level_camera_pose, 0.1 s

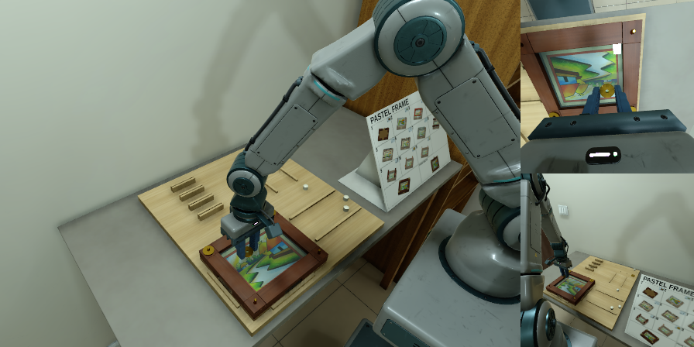R -4 627 492, 0 100 0, -76 0 -65, 27. Base. Camera 731, 3 63 77, 100 -4 0
R499657373500600500424500435027 B500500500

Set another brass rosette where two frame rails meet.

R500656361501600500424500435001
